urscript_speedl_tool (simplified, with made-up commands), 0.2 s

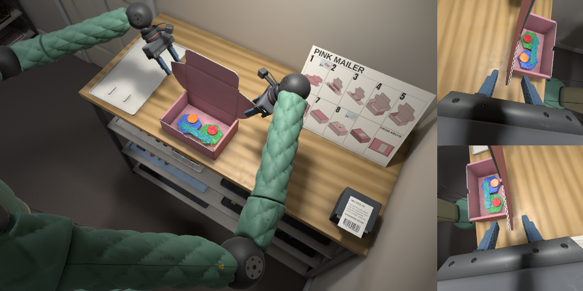R 100 911 653, -51 82 27, 51 3 86, 50. L -182 912 840, 46 82 -34, -55 -4 -83, 50. Base. Camera 1095, -1 87 48, 100 2 0

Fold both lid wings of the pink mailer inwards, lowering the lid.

right: speedl(in_tool([-0.001, 0.005, 0.004, 0.00, 0.00, 0.00]), a=5)
right: rq_move(233)
left: speedl(in_tool([-0.002, -0.004, 0.003, 0.00, 0.00, 0.00]), a=5)
left: rq_move(232)
set_base([0.000, 0.000, 0.00])
